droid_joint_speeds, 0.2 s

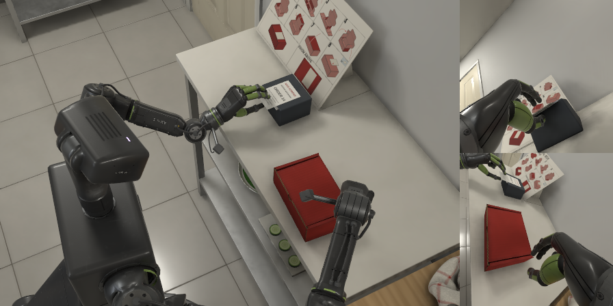R joints 86 32 -78 84 86 -60 -1, 575 -56 991, 2 3 -100, 61 79 4, 25, tips 15 27 124, 24 67 125, 6 67 125, -9 40 66, -21 39 60. L joints 4 64 -34 101 -82 -51 139, 537 407 929, 94 12 -31, -30 -4 -95, 26, tips 15 -26 124, 24 -67 126, 7 -67 125, -10 -40 66, -21 -39 59. Torso joints 395. Base. Camera 89 -696 2244, 18 58 -80, 95 -32 -2

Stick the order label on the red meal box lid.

[0.00, 0.00, 0.00, -0.01, 0.00, 0.00, -0.01, 0.73, 0.000, 0.000, 0.000, 0.000, 0.000, 0.000, 0.000, 0.000, 0.000, 0.000, 0.000, 0.000, 0.000, 0.000, 0.000, 0.02, -0.02, 0.00, -0.01, 0.00, 0.01, -0.01, 0.73, 0.000, 0.000, 0.000, 0.000, 0.000, 0.000, 0.000, 0.000, 0.000, 0.000, 0.000, 0.000, 0.000, 0.000, 0.000, 0.000, 0.000, 0.000, 0.00]
